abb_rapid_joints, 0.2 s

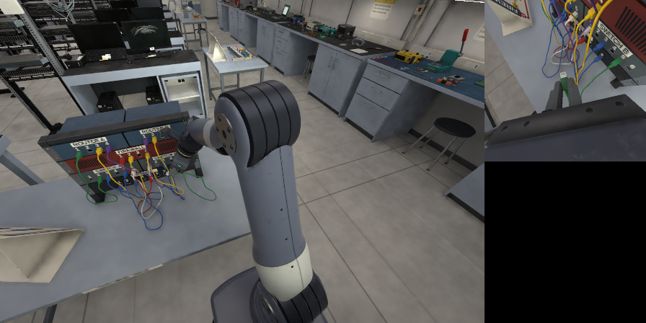R joints -12 31 87 38 48 -79, 541 205 239, 21 52 -83, 93 -37 1, 13. Torso joints 525. Base. Head -20 45. Camera 17 126 753, 66 -24 -71, -34 -94 0
MoveAbsJ [-11.7,30.6,87.3,38.2,48.3,-79.0], vmax, fine, tool0;
g_MoveTo 13.3;
Set_torso [524.8];
Set_base [0.0,0.0,0.0];
Set_head [-20.1,45.0];

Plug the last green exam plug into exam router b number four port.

MoveAbsJ [-14.5,28.9,86.7,33.8,43.8,-64.7], vmax, fine, tool0;
g_MoveTo 0.0;
Set_base [-0.1,0.0,0.0];
